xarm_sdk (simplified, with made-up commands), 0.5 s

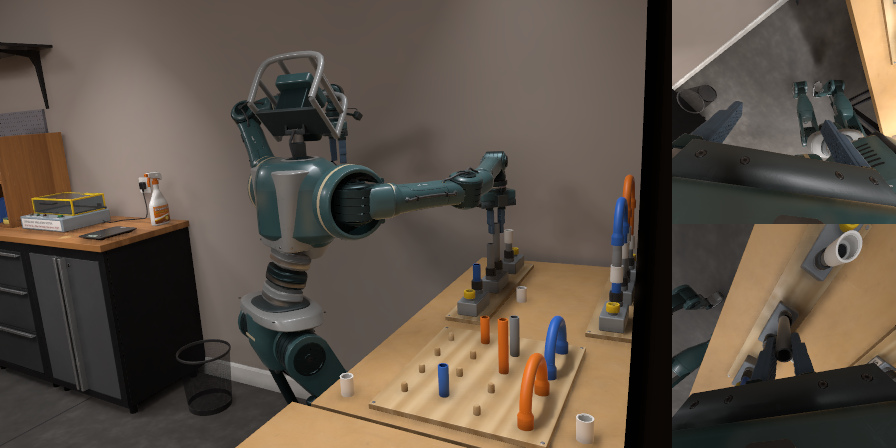R 617 -116 175, 0 0 -100, 96 -28 0, 20. L 301 270 412, 0 -1 -100, -27 -96 1, 110. Base. Camera -626 -1344 585, 48 85 -21, 86 -50 -8
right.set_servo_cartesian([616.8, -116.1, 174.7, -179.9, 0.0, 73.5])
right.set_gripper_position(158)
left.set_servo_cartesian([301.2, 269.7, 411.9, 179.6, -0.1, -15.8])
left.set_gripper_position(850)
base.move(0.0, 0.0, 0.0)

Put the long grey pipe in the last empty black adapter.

right.set_servo_cartesian([615.3, -114.4, 170.8, -179.8, 0.4, 73.4])
right.set_gripper_position(3)
left.set_servo_cartesian([301.9, 269.4, 411.8, 179.6, -0.1, -15.8])
base.move(0.1, 0.1, 0.0)
